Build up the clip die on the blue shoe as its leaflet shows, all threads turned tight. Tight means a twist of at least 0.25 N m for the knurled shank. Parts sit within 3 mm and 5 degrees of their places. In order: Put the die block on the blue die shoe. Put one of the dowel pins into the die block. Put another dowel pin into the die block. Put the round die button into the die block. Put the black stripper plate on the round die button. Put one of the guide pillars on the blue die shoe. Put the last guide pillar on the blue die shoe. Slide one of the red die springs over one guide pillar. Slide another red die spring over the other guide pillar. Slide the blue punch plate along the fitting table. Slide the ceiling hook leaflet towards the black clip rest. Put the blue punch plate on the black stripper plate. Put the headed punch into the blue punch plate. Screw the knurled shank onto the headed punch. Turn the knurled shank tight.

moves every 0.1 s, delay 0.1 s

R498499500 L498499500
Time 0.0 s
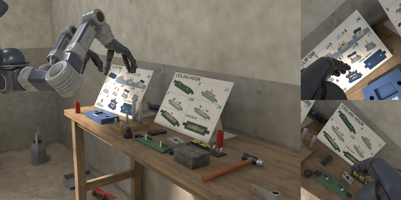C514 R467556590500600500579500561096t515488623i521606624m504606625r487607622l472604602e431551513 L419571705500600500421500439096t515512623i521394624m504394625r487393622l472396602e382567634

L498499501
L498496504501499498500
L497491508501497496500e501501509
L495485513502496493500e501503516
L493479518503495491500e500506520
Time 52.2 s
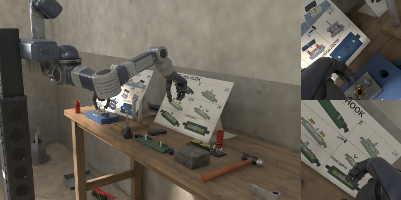C514 R527592620500600500578500562040t515520625i524575626m506575625r490541566l479539560e461560544 L430620707500600500410500457035t515479624i524428625m507428625r490459566l479461560e359585757

R489515509500484500500t500495500m500504500 L481467529500498500500
R490514509500483500500 L476473536500498500500
R491513508500483500500 L474480539500497500500
R491513508500483500500 L474484541500497500500e444498490
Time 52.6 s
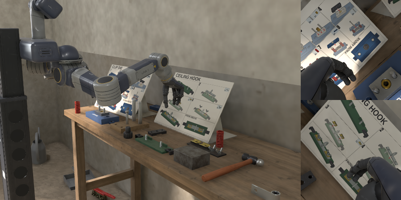C514 R523599625500600500559500581054t515512625i524581626m506582625r490541566l479539560e461569545 L420606722500600500412500453036t515479624i524428625m507428625r490459566l479461560e339579758

R491513508500484500500 L474485542500497500500e447498485
R492513507500484500500 L474485542500497500500e452500482
R492513507500483500500 L474485541500497500500
R492513507500483500500 L474485541500497500500
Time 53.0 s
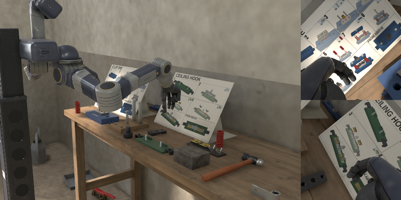C514 R520605628500600500539500592054t515512625i524581626m506582625r490541566l479539560e462573547 L410600739500600500414500450036t515479624i524428625m507428625r490459566l479461560e321579753

R492512507500484500500e505507507 L474485542500497501500
R492512507500484500500e506506508 L474485542500497501500
R492512507500483500500e507506509 L474485541500497500500
R493513507501483500500 L474485541500497500500
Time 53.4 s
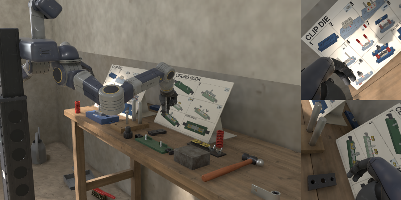C514 R517611631500600499514501599054t515512625i524581626m506582625r490541566l479539560e464576550 L399594757500600500416500446036t515479624i524428625m507428625r490459566l479461560e309579745

R492513507500483500500 L474486540500497500500
R492513507500483500500 L477492535e490497493
R492513507500484500500 L482498527501499500500
R492513507500484500500 L490500515
